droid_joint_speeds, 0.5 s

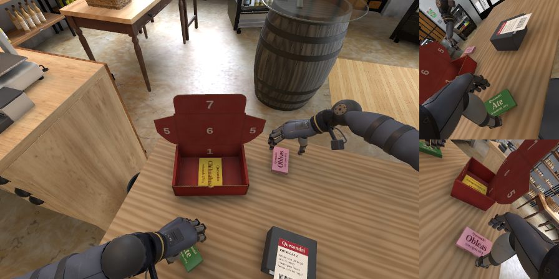R joints 56 53 -72 77 -73 56 114, 546 -272 882, 0 0 -100, 27 96 0, 84, tips 15 -2 125, 21 96 125, 4 97 125, -12 97 121, -28 98 106. L joints 0 45 -60 139 9 -62 18, 234 61 859, 0 0 -100, -58 81 0, 79, tips 15 0 125, 21 -93 125, 4 -94 125, -12 -94 121, -27 -95 107. Torso joints 775. Base. Head 0 52. Camera 125 -1 1479, 61 0 -79, 0 -100 0

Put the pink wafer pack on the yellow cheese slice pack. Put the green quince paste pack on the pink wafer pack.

[-0.15, -0.15, 0.00, -0.26, 0.04, -0.09, -0.24, 0.12, 0.000, 0.000, 0.000, 0.000, 0.000, 0.000, 0.000, 0.000, 0.000, 0.000, 0.000, 0.000, 0.000, 0.000, 0.000, -0.08, -0.02, -0.01, -0.19, -0.11, 0.19, 0.02, 0.18, 0.000, 0.000, 0.000, 0.000, 0.000, 0.000, 0.000, 0.000, 0.000, 0.000, 0.000, 0.000, 0.000, 0.000, 0.000, 0.000, 0.000, 0.000, 0.000, 0.00, 0.00]
